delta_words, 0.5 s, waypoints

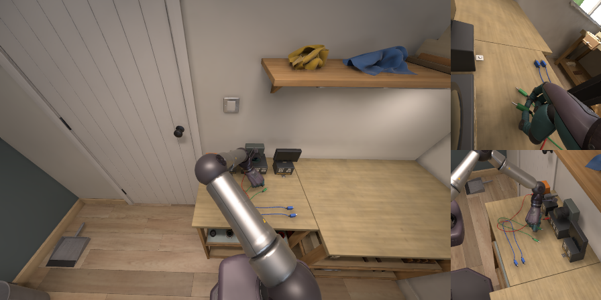R 184 767 521, 4 99 16, 73 8 -68, 0, tips 18 37 105, 19 56 107, 7 45 63, -10 42 56, -22 42 51. Base. Camera 801, 0 69 73, 100 0 0

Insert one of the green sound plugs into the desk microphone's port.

R left 137 up 9 near 16 tipnear 2 ccw 36 tipright 4t502519488i504481486m500500500r500500500l501499501 B500500500
